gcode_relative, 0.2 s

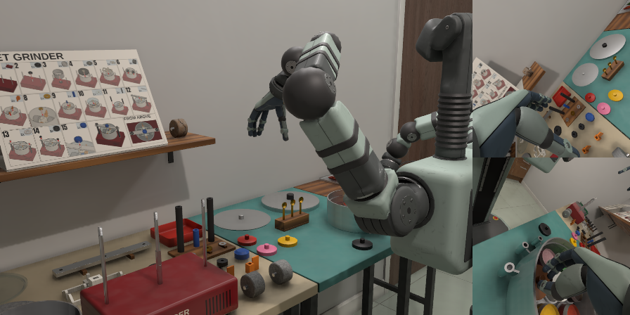R 399 -290 68, -1 1 -100, 2 100 1, 12, tips 13 27 104, 21 52 105, 5 51 105, -8 36 47. L 401 210 370, 0 0 -100, -100 0 0, 81, tips 13 10 103, 18 -89 104, 3 -89 105, -11 -90 102. Base. Camera -403 984 573, 75 -62 -23, -64 -77 -2

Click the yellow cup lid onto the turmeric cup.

T1 G91 G1 X5.5 Y17.7 Z25.8 A0.0 B-0.4 C-1.8 S19.3
T1 M100 (thumb) -0.1 -3.6 0.0
T1 M100 (index) 0.0 3.1 0.0
T1 M100 (middle) 0.0 3.2 0.0
T1 M100 (ring) 0.0 -1.0 3.1
